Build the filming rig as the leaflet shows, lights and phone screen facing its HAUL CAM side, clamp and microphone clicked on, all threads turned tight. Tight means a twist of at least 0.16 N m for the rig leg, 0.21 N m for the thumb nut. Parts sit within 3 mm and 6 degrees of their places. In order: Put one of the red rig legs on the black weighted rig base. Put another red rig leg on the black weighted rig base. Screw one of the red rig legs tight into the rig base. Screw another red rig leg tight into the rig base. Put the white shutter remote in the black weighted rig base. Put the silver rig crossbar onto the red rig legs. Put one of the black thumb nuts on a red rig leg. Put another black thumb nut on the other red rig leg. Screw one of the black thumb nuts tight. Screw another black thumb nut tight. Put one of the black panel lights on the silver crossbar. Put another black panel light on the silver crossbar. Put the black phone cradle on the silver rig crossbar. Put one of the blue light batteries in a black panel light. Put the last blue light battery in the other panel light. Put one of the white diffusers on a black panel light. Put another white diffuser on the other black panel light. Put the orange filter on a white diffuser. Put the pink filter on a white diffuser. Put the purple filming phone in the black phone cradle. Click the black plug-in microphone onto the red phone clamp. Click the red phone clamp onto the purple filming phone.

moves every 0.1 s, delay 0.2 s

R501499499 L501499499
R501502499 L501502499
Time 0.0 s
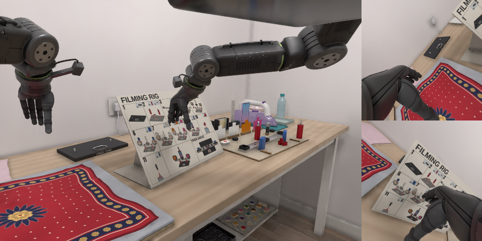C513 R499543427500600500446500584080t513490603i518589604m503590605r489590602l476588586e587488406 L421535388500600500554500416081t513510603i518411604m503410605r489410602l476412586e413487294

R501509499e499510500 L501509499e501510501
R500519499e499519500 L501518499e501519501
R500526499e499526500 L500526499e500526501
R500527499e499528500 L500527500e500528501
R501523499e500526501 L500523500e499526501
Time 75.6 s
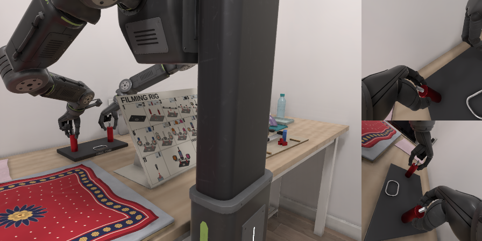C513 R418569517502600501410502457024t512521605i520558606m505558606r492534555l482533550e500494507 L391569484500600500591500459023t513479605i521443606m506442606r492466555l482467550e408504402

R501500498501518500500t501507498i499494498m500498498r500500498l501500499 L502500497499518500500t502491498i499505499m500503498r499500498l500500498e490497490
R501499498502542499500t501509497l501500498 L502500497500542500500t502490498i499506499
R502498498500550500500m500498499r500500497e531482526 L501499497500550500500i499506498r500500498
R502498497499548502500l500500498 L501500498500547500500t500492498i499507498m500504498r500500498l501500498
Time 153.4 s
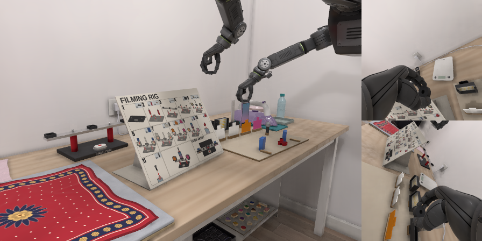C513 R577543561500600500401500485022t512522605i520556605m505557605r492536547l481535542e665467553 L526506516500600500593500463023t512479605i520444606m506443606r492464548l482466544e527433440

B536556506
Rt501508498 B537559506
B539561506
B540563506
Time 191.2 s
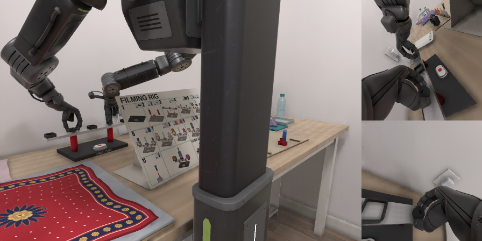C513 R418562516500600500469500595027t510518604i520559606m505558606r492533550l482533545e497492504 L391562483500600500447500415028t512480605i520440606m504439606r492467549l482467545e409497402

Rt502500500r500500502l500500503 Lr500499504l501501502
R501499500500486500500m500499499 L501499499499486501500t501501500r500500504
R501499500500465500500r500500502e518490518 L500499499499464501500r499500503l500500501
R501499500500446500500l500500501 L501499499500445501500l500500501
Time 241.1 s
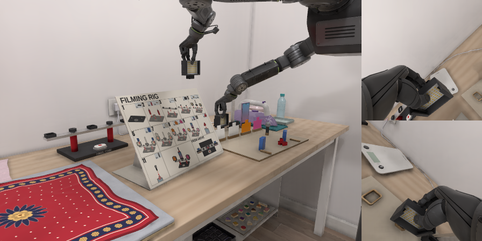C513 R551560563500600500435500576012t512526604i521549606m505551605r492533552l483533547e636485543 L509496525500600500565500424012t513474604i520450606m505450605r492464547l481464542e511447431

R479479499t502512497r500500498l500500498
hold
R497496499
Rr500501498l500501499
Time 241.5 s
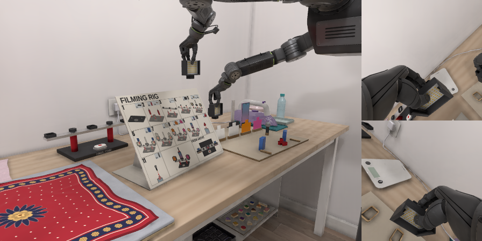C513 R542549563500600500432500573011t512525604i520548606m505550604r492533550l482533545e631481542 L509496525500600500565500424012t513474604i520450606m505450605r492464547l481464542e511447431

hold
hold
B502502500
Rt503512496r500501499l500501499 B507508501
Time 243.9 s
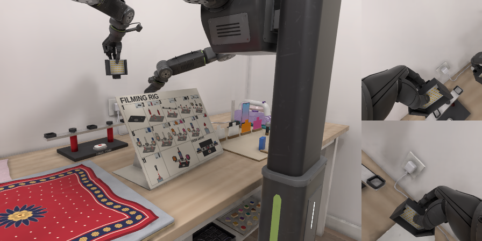C513 R461549553500600500428500570012t513525604i520549606m505550605r491536547l482535543e550481536 L431496513500600500568500427012t512474604i519451605m505449605r492464547l481464542e437447419

hold
hold
hold
hold
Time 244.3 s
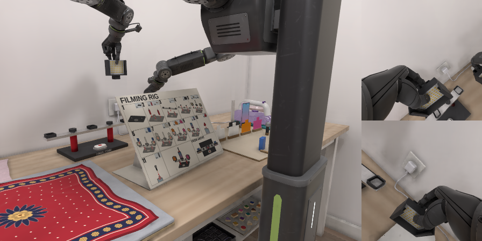C513 R460549552500600500428500570012t513525604i520549606m505550605r491536547l482535543e550481536 L430496513500600500568500427012t513474604i520450606m505450605r492464547l481464542e437447419

hold
hold
R492493493 L492506491500499500500
R483486486 L482514483
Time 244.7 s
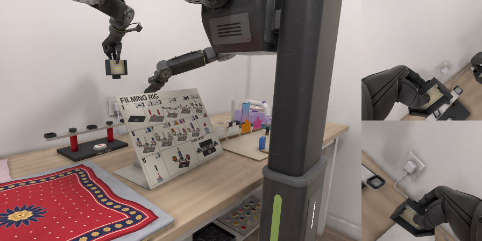C513 R460549553500600500428500570012t513525604i520549606m505550605r491536547l482535543e550481536 L430496513500600500568500427012t513474604i520450606m505450605r492464547l481464542e437447419

R471477478501499500500 L470523472500498501500
R462471472t501512497m500496498 L461529466500497501500
R457468469502499500500 L457533462500497501500
R455468467 L455535461500497501500e496516470
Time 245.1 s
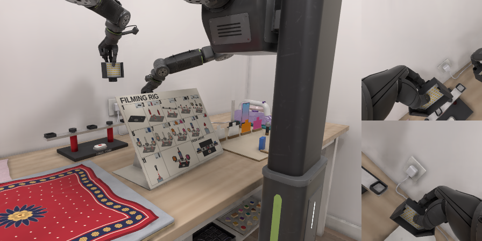C513 R454545549500600500428500569012t513525604i520549606m505550605r491536547l482535543e543479533 L424501507500600500569500428012t513474604i520450606m505450605r492464547l481464542e435451413

R455474467501499500500 L455535460500497501500t501489497i499507497e497515473
R457482468501499501500 L456535461500496501500e499513474
R468498475 L456535461e500514477
R480510484501499501500 L457534461500496501500e500515483
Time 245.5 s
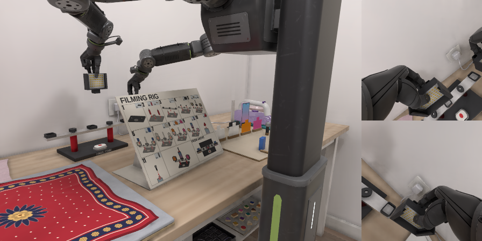C513 R439535538500600501427499569012t512525605i520549606m506550605r491536547l482535543e529475523 L408513495499600500572500430012t512474604i520451606m505450605r492464547l481464542e434456403

R492513492 L456534462e501514485
L457534462500496501500e501515490
L458533463501497501500e501514493
L460532464501497501500
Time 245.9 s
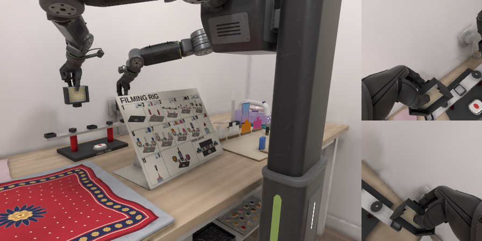C513 R431538533500600502427499568012t512525605i520549606m506550605r491536547l482535543e523477515 L393525482499600500574501433012t512474604i520451605m505450605r492464547l481464542e434461397

L465527468500497501500
L471521474
L483513484500498501500
hold
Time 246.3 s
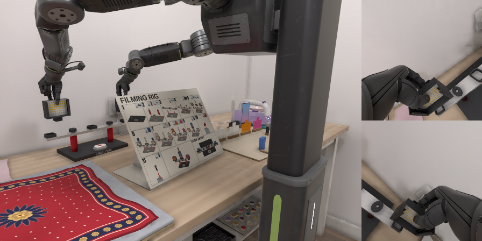C513 R431538533500600502427498568012t512525605i520549606m506550605r491536547l482535543e523477515 L380536471499600500577501436012t512474604i520451605m505450605r492464547l481464542e434465395

L499501498
L501499499500500501500
Rt503512496m499496498 L502498500
hold
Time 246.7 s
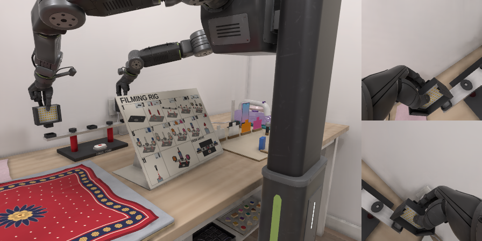C513 R431538533500600502427498568012t512525605i520549606m506550605r491536547l482535543e523477515 L376538468498600501577502437012t512474604i520451605m505450605r492464547l481464542e435466395

hold
hold
R503498500 L504498501
R504498500 L504498502
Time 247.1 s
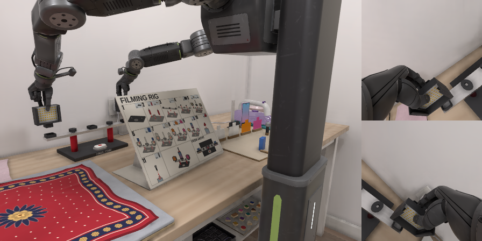C513 R431538533500600502427498568011t513525604i520549606m505550605r491536547l482535543e523477515 L376538468498600501577502437012t512474604i520451605m505450605r492464547l481464542e435466395

hold
hold
hold
hold
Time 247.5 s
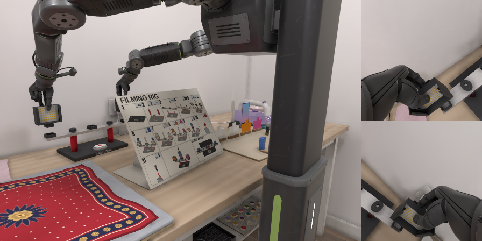C513 R431538533500600502427498568011t513525604i520549606m505550605r491536547l482535543e524477516 L376538469498600501577502437012t512474604i520451605m505450605r492464547l481464542e435466395

R502508500 L503506500498499500500
R502516500499500500500 L504514500497498501500
R502519499 L505518500497498501500
R502516499 L504515500
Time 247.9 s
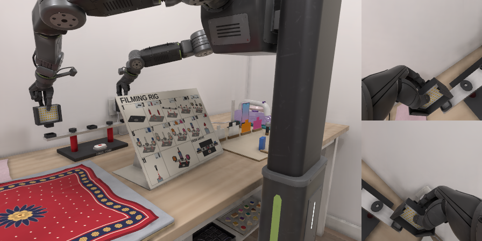C513 R431539533500600502427498568011t513525604i520549606m505550605r491536547l482535543e523478514 L376539469498600500578501437012t512474604i520451605m505450605r492464547l481464542e435467396

R502511499 L503512500
R503509499 L503508500
R503505499 L503505500
hold
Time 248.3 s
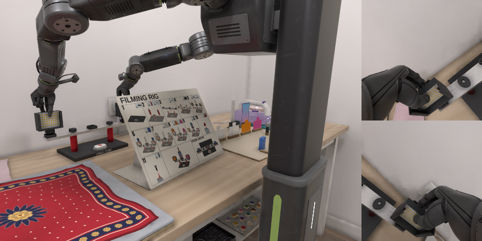C513 R431545533500600501427499568011t513525604i520549606m505550605r491536547l482535543e522480511 L377545469497600498578501438012t512474604i520451605m505450605r492464547l481464542e435469398

L502500500
hold
hold
hold
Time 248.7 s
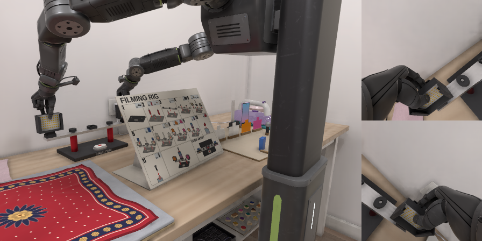C513 R431546533500600501427499568011t513525604i520549606m505550605r491536547l482535543e522481510 L377546469497600498578501438012t512474604i520451605m505450605r492464547l481464542e435470399

Rt501512496
hold
hold
hold
hold
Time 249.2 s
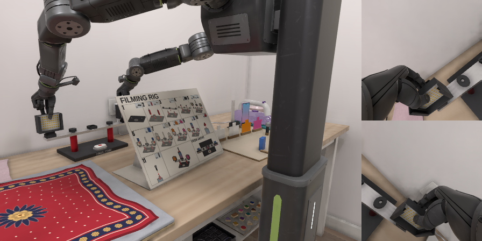C513 R431546533500600501427499568011t513525604i520549606m505550605r491536547l482535543e522481510 L377546469497600498578501438012t512474604i520451605m505450605r492464547l481464542e435470399

hold
R504501499500501500500 L501501499
R504504499501502500500t501509498i499494498m500497499 L500504499t501492497i499505498m500503498
Rt500503499i500498499m500499499 L501504499499500500500t500497499i500502499m500501499
Rt500499500i500501500m500501500 L501502499t500501500i500499500m500499500
R503499499t500499500i500501500m500501500 Lt500501500i500499500m500499500
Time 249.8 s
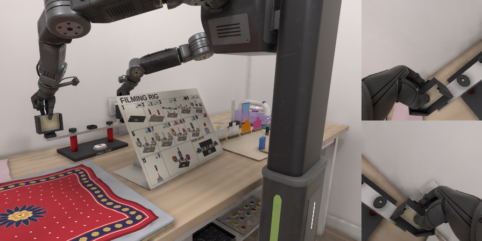C513 R431548533500600502427499569012t512525604i520549606m505550605r491536547l482535543e521481509 L377547469497600498578501438012t512475604i520450605m505449605r492464547l481464542e436471400

Rt500499500i500502500m500502500 L502499499500499501500t500502500i500498500m500498500
Rt500498500i500502500m500503500 Lt500502500i500498500m500497500
Rt500495500i499507500m500506500r500500501l500500501 Lt500505500i500493500m500494500r500501501l500501501
Rt500494500i499510499m500507500r500498503l500499503 L502499500500500500500t500505500i500491500m500493500l501503502
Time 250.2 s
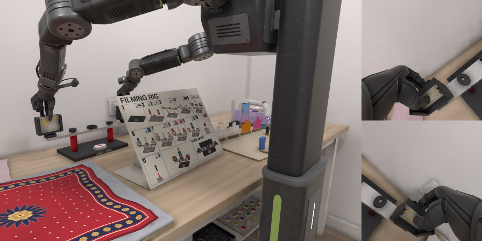C513 R431548533500600502428498569016t512523604i520551606m505552605r491536547l482535543e521481509 L376548468497600497579500438016t512477604i520448605m505447605r492464547l481464542e436471400

R503497499t500497500m500506500r500499505 L502497500i500493500r500502505l501502504
R504485500r500499503l501499504 L503487500m500497500r500501504l500500504
R507472502l501499503e509487522 L505475498r500501506l500500504
R519464509r500500502l501499503e521483540 L513466490501500500500t501500500l500500503
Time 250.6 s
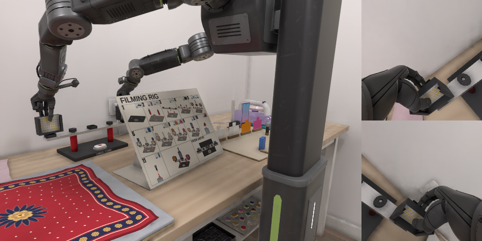C513 R431547533500600502428498569030t512518604i519561605m505560605r491534551l482533547e522481510 L376547468497600497579500439029t512482604i520440605m505440605r492466551l482467546e435471399

R534466517e534485550 L523465480501500499500r500500503l501501502
R548476525r500500502e546489554 L533474470502500498500l500500501
R557487530i500499500r500500502l500500501e552494550 L539487464502500497500l500500501
R561496532e555497544 L536496466
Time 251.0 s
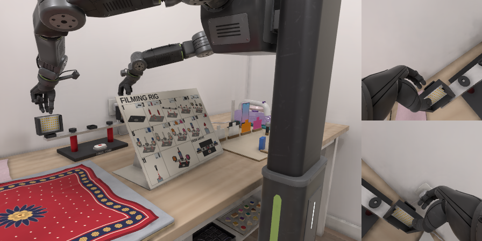C513 R437537536500600503428498569030t512518604i519561605m505561605r491534553l482532549e532476525 L380538465497600498579501439030t513482604i520439605m505440605r492466555l482467549e435464388

R562500533e557498538 L529501472501500498500
R562501534499501500500e557497533 L519501483
R562501534
R562501534
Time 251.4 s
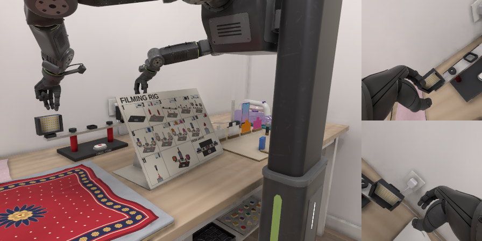C513 R456535546499600503428497569030t512518604i519560605m505561605r491534555l482532550e550475539 L391536455499600500579501439030t513482604i520439605m505440605r492466555l482467550e437462375

R562501534
R563501534499501499500
R563501534e556491511
R562501534e553488508
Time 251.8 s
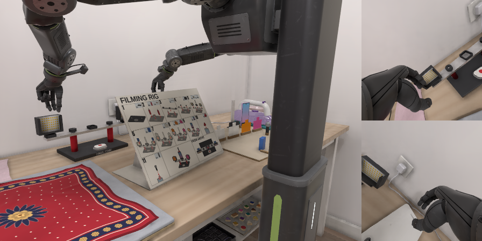C513 R476536557499600503428497570030t512518604i519560605m505561605r491534555l482532550e570474546 L392536453500600500579500439030t513482604i520439605m505440605r492466555l482467550e437462374

R561501533
R559500532
R557501531499501500500
R550500527
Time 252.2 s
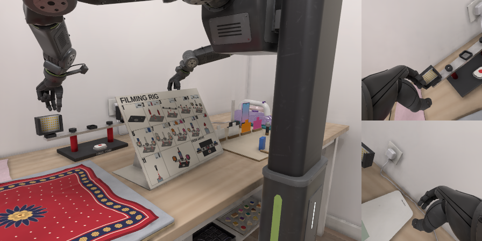C513 R498536570499600502429498570030t512518604i519560605m505561605r491534555l482532550e588470548 L392536453500600500579500439030t513482604i520439605m505440605r492466555l482467550e437462375

R541500522
R526500513
R513500506
hold
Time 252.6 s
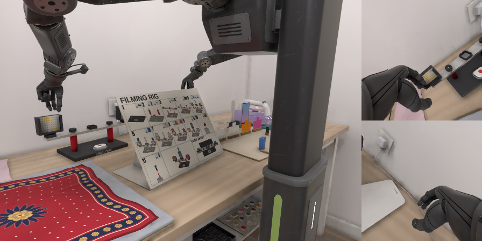C513 R512536578499600501429498571030t512518604i519560605m505561605r491534555l482532550e600467547 L392536453500600500579500439030t513482604i520439605m505440605r492466555l482467550e437462375

hold
hold
R501499499
hold
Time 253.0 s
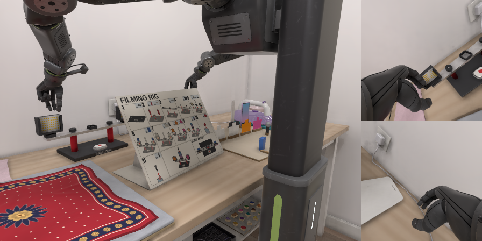C513 R513537578499600501429499571030t512518604i519560605m505561605r491534555l482532550e600467547 L392536453500600500579500439030t513482604i520439605m505440605r492466555l482467550e437462375

hold
R499500499 L500500498
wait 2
L500500499
hold
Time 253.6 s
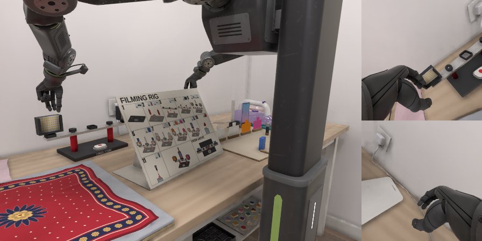C513 R513537578499600501429499571030t512518604i519560605m505561605r491534555l482532550e600467547 L392536453500600500579500439030t513482604i520439605m505440605r492466555l482467550e437462375

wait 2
Rt500497501i500505502m500497499
Rt500488502i498514502m499486490
Rt500479501i496522500m499477473
Rt501477498i494522497m500482465
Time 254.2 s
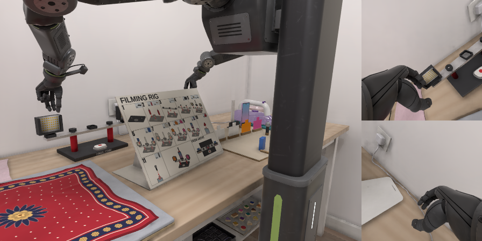C513 R513537578499600501429499571035t512514605i519567607m505555602r491534555l482532550e600467547 L392537453500600500579500439030t513482604i520439605m505440605r492466555l482467550e437462375

Rt501484497m501492471
Rm501498488
Rt500496499m500499495
Rm500500497
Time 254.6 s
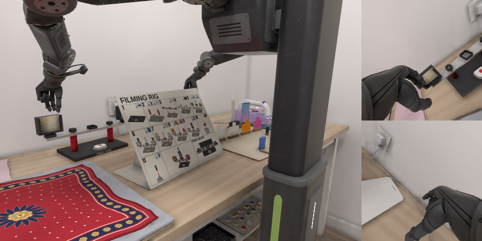C513 R513537578499600501429499571059t513491604i513588604m505537565r491534555l482532550e600467547 L392537453500600500579500439030t513482604i520439605m505440605r492466555l482467550e437462375

hold
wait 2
Lt500503501i500496501m500503499
Lt500512502i498487502m499514489
Lt500521501i496478500m499520476
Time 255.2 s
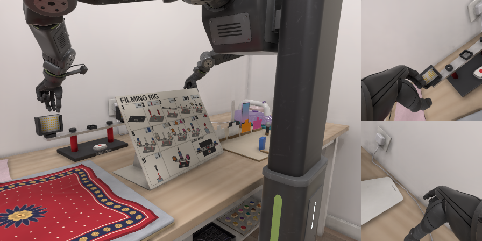C513 R513537578499600501429499571061t513489603i513589604m505537562r491534555l482532550e600467547 L392537453500600500579500439030t513482604i520439605m505440605r492466555l482467550e437462375

Lt500523498i495478497m501519464
Lt500516497i495486497
Lm501503486
Lt500504499m500501495
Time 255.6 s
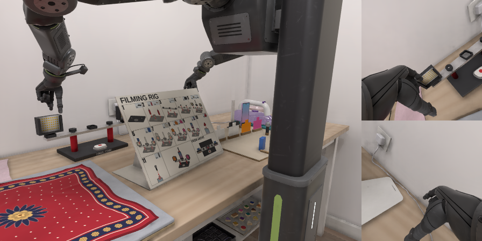C513 R513537578499600501429499571061t513489603i513589604m505537562r491534555l482532550e600467547 L392537453500600500579500439053t513505605i515415605m504463573r492466555l482467550e437462375

Lm500499496
hold
B499499500
B493494498
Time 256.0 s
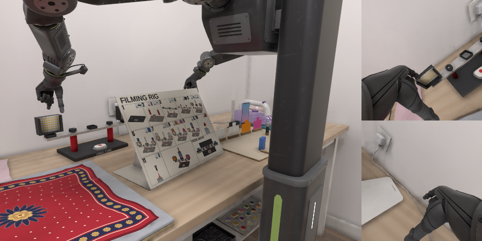C513 R513537578499600501429499571061t513489603i513589604m505537562r491534555l482532550e600467547 L392537453500600500579500439061t512511603i513411604m505464563r492466555l482467550e437462375

B481486494
R504499499500500500500 B469476489
R508498499 B460470487
B458468486
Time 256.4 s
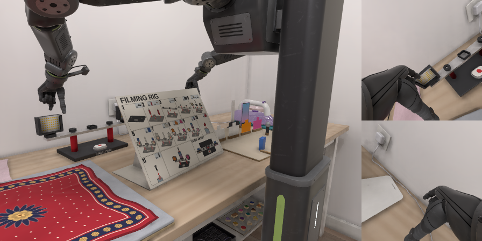C513 R519537578500600501430499572061t513489603i513589604m505537562r491534555l482533550e611467545 L397538454501600500578499438061t512511603i513411604m505463562r492466555l482467550e445462375

B462471487
B472478490
B485489495
hold
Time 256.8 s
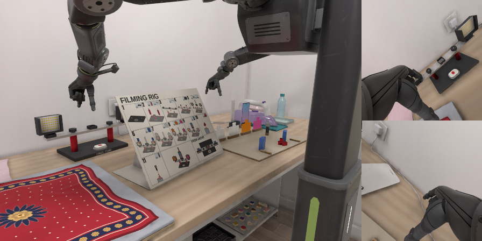C513 R549536577499600501433498574061t513489603i513589604m505537562r491534555l482532550e634468541 L422535458499600500576501435061t512511603i513411604m505463562r492466555l482467550e463463378

hold
hold
hold
hold
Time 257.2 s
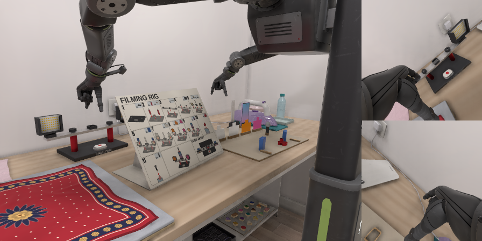C513 R549537577500600501433499574061t513489603i513589604m505537562r491534555l482532550e635468541 L422538458500600500576500435061t512511603i513411604m505463562r492466555l482467550e464463378

hold
hold
hold
hold
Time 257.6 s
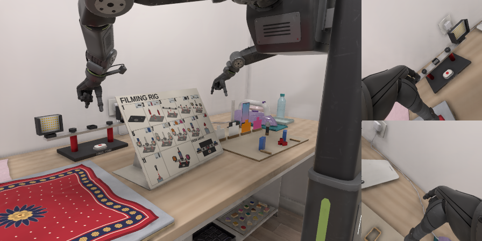C513 R551537577500600501433499575061t513489603i513589604m505537562r491534555l482532550e636467540 L423536458499600500576500434061t512511603i513411604m505463562r492466555l482467550e464462377

hold
hold
R514500502t500501500i499496501 L503483500t500499500
R527501506500501500500t500506501i499489501 L502468500500501500500t500493501i499506501
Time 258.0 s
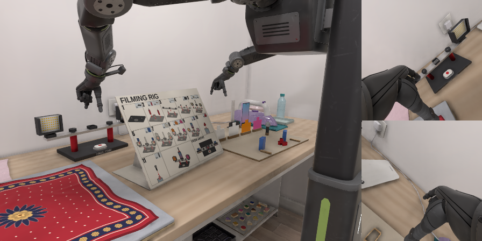C513 R550537577500600501433499575061t513489603i513589604m505537562r491534555l482532550e636467541 L423537458500600500576500434061t512511603i513411604m505463562r492466555l482467550e464462377

R543502510499502500500t500512501i500484501 L502449501500502500500t500488501i499511501
R553502512t500515501i500487500 L506438502500503500500t500486501i500513501
R551501512499502500500t500513500i500488500 L516434506500506500500t500495501i500504501
R542501510t500512500i500487500 L529440510500510500500t500490501i500510501m500500498r500500499l501500499
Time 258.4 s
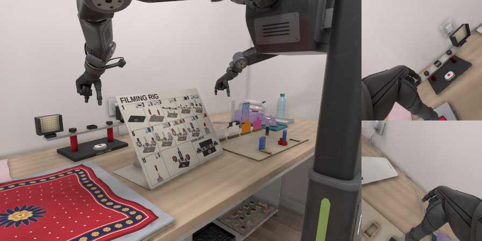C513 R559537579500600501434499575044t513498604i513575605m505537562r491534555l482532550e644466538 L423526459500600500575500434047t513501604i512420605m505463562r492466555l482467550e465458374

R526501506t500513500i500493500 L545457514500514499500t500499500i500501500m500501500r500500501l501500500
Rt500511500i500495500 L557475519500517499500t500495500i500504500r499500500e499491500
R504500500t500501500i500497500 L565490521500519499500t501492499i501507499m500500498r500500498l500500498
Rt500505499i501490498m500500499r500500499l500501498 L569497522500519499500t501487499i501513499m500500497
